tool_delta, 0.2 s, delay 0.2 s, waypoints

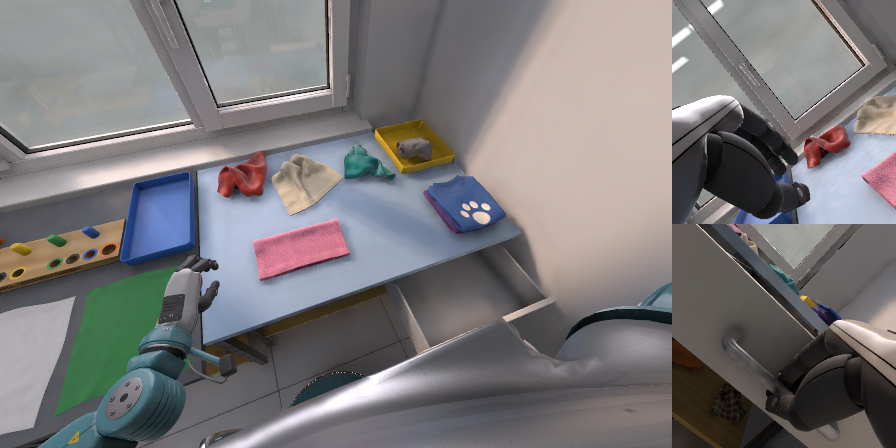R 402 683 107, -16 88 44, -30 -47 83, 0, tips 15 43 123, 20 52 124, 4 49 123. L -249 460 198, -4 77 64, 17 63 -75, 20, tips 15 -29 124, 21 -64 125, 4 -64 125. Base. Head -20 54. Camera 1307, 0 81 58, 100 0 0

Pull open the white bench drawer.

R499482488503500499500t502523489i499482492m501496499 L500500499500500500501t500501500i500500500m500499500 B500500500 E503498
